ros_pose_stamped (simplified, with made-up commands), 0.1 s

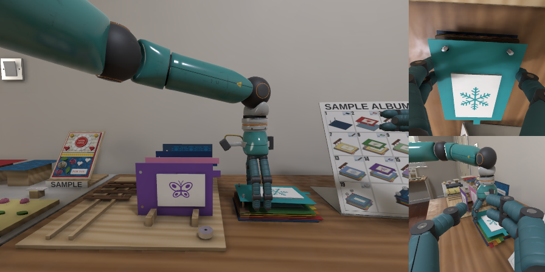R 637 -15 213, -21 98 0, 98 21 0, 26, tips 0 -22 146, 12 21 146, -12 21 146. L 627 227 43, 2 -2 -100, 83 55 1, 109, tips 0 63 146, 12 -62 147, -12 -63 147. Base. Head 36 4. Camera 173 53 213, 81 58 -8, 58 -81 0
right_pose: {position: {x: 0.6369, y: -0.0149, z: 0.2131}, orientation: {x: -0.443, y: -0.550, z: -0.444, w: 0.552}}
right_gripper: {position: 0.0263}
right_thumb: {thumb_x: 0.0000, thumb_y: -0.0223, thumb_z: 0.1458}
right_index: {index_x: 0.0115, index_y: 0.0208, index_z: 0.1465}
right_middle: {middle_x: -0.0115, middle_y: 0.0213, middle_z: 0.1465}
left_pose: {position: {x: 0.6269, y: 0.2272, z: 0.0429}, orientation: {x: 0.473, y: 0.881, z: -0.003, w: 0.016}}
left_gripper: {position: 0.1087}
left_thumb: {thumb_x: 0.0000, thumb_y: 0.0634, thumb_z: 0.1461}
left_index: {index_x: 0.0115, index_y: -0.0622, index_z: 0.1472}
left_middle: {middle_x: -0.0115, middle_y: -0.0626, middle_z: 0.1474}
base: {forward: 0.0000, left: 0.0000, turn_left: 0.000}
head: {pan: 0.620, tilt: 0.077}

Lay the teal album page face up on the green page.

right_pose: {position: {x: 0.6368, y: -0.0146, z: 0.2132}, orientation: {x: -0.443, y: -0.550, z: -0.444, w: 0.552}}
right_gripper: {position: 0.0260}
right_thumb: {thumb_x: 0.0000, thumb_y: -0.0224, thumb_z: 0.1458}
right_index: {index_x: 0.0115, index_y: 0.0209, index_z: 0.1464}
right_middle: {middle_x: -0.0115, middle_y: 0.0216, middle_z: 0.1468}
left_pose: {position: {x: 0.6269, y: 0.2271, z: 0.0389}, orientation: {x: 0.473, y: 0.881, z: -0.003, w: 0.016}}
left_gripper: {position: 0.0943}
left_thumb: {thumb_x: 0.0000, thumb_y: 0.0315, thumb_z: 0.1467}
left_index: {index_x: 0.0115, index_y: -0.0383, index_z: 0.1493}
left_middle: {middle_x: -0.0115, middle_y: -0.0395, middle_z: 0.1495}
base: {forward: 0.0000, left: -0.0002, turn_left: 0.000}
